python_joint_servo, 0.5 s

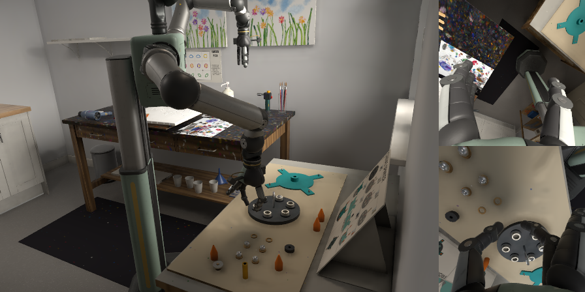R joints 72 77 -102 112 -64 -13 -4, 368 -419 913, -3 3 -100, -59 81 4, 30, tips 0 -24 145, 23 101 131, 0 23 146, -23 103 129. L joints -8 134 17 114 -74 42 -140, 425 387 1311, 0 0 -100, 0 -100 0, 126, tips 0 76 145, 23 -74 147, 0 -74 147, -23 -74 147. Torso joints 877. Base. Camera 267 -1434 1491, 0 94 -33, 100 -2 -5
right.servo_j([1.251, 1.344, -1.772, 1.962, -1.123, -0.221, -0.063])
right.gripper.move(0.030)
right.move_thumb(0.000, -0.024, 0.145)
right.move_index(0.023, 0.101, 0.131)
right.move_middle(0.000, 0.023, 0.146)
right.move_ring(-0.023, 0.103, 0.129)
left.servo_j([-0.138, 2.339, 0.300, 1.983, -1.288, 0.731, -2.443])
left.gripper.move(0.126)
left.move_thumb(0.000, 0.076, 0.145)
left.move_index(0.023, -0.074, 0.147)
left.move_middle(0.000, -0.074, 0.147)
left.move_ring(-0.023, -0.074, 0.147)
torso.move(0.877)
base.move(0.000, 0.000, 0.000)

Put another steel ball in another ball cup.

right.servo_j([1.122, 1.440, -1.806, 1.781, -0.924, -0.161, -0.132])
right.move_index(0.023, 0.104, 0.128)
right.move_ring(-0.023, 0.102, 0.130)
left.servo_j([-0.140, 2.340, 0.299, 1.981, -1.287, 0.730, -2.445])
